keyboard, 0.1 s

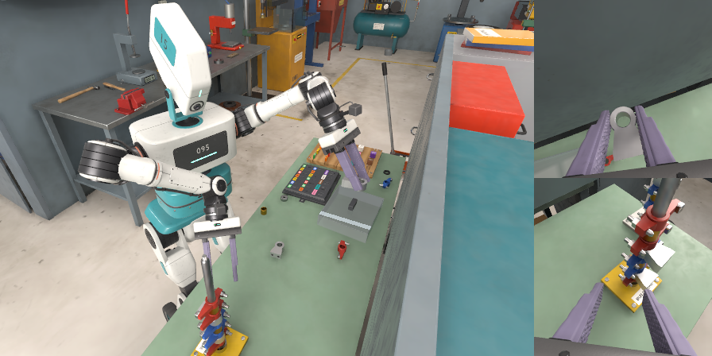R -124 740 557, 12 77 -63, -98 0 -18, 57. L 260 515 705, 45 81 -37, -63 0 -77, 35. Base. Camera 917, 0 58 82, 100 0 0

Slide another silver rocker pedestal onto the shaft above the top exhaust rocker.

L> x35 B 0 0 -1.4
